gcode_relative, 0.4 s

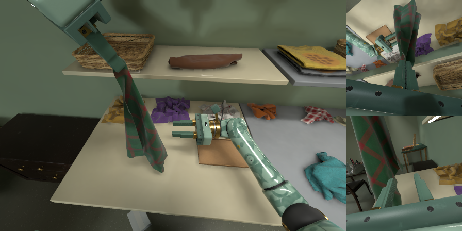R 445 30 1020, -7 100 -3, 100 7 -1, 40. L 358 134 1303, 37 -23 -90, 63 77 6, 2. Base. Head 6 46. Camera 135 8 1409, 69 7 -72, 10 -99 0

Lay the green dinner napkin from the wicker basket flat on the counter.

T1 G91 G1 X-2.3 Y13.6 Z2.2
T2 G91 G1 X0.0 Y0.0 Z0.0 A0.0 B0.0 C0.0 S0.0
